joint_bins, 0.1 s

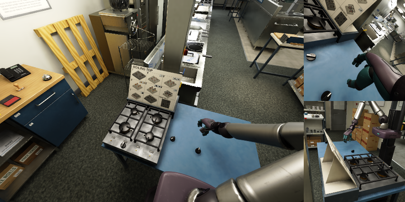R joints 44 45 38 121 -3 -6 -44, 490 -4 163, -1 1 -100, 90 43 0, 50, tips 15 14 124, 23 80 125, 6 80 125, -10 40 66, -22 39 60. Torso joints 823. Base. Camera 16 180 886, 62 23 -75, 35 -94 0

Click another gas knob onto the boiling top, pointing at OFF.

131 130 124 119 129 132 130 134 128 128 128 128 128 128 128 128 128 128 128 128 128 128 128 128 128 128 128
